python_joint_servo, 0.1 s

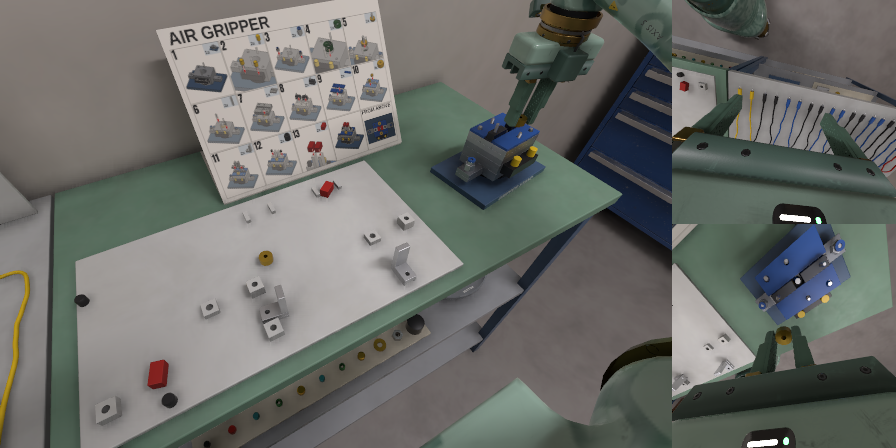R joints 67 77 -36 88 139 -144 -101, 441 -536 1028, 1 2 -100, -27 -96 -2, 22. L joints 37 146 -23 131 162 -85 32, 268 411 1123, 0 0 -100, 0 100 0, 110. Torso joints 285. Base. Head -29 49. Camera 156 -37 1318, 58 -32 -75, -48 -88 0
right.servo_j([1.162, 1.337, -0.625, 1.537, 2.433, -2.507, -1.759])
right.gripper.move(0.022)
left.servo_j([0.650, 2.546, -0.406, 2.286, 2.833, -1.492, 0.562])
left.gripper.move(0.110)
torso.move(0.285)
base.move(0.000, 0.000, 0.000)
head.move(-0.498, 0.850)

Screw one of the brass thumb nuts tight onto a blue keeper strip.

right.servo_j([1.152, 1.267, -0.543, 1.355, 2.344, -2.575, -2.103])
right.gripper.move(0.000)
